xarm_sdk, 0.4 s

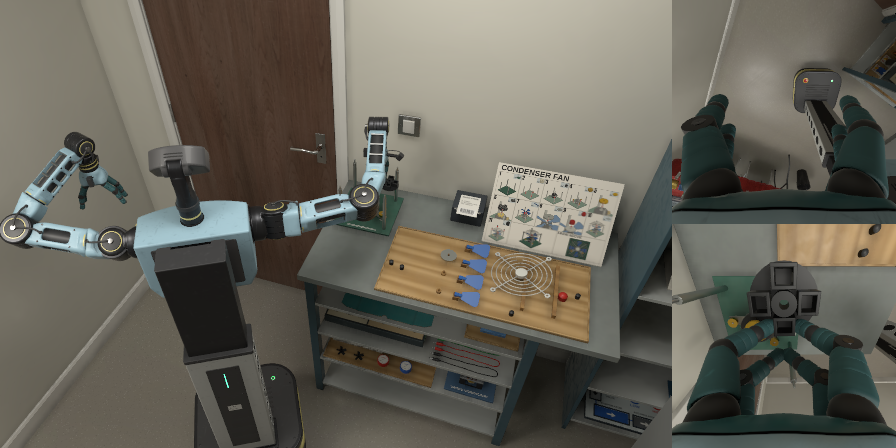R 344 -623 233, -2 -1 -100, -87 49 1, 16, tips 19 -15 131, 19 17 131, -19 5 130, -19 -6 130. L 339 321 314, 0 0 -100, 0 -100 0, 112, tips 19 66 131, 19 -66 131, -19 -66 131, -19 66 131. Base. Camera -1145 -244 1457, 72 -10 -69, -18 -98 -4
right.set_servo_cartesian([343.8, -623.5, 233.4, 179.2, -1.3, -119.2])
right.set_gripper_position(121)
right.move_thumb(18.8, -15.4, 130.6)
right.move_index(18.6, 16.7, 130.8)
right.move_middle(-18.6, 4.9, 130.5)
right.move_ring(-18.6, -5.9, 130.1)
left.set_servo_cartesian([339.3, 320.9, 313.6, -179.9, 0.1, 0.0])
left.set_gripper_position(850)
left.move_thumb(18.6, 66.1, 131.1)
left.move_index(18.6, -66.1, 131.0)
left.move_middle(-18.6, -66.1, 131.0)
left.move_ring(-18.6, 66.1, 131.0)
base.move(0.0, 0.0, 0.0)

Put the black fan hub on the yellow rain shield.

right.set_servo_cartesian([442.4, -576.4, 205.0, 179.2, -1.5, -118.8])
right.set_gripper_position(7)
right.move_thumb(18.8, -3.6, 126.3)
right.move_index(18.6, -2.6, 122.9)
right.move_middle(-18.6, -11.5, 121.7)
right.move_ring(-18.6, 10.9, 121.3)
left.set_servo_cartesian([339.5, 321.3, 313.5, -180.0, 0.1, 0.0])
base.move(0.1, 0.0, 0.0)
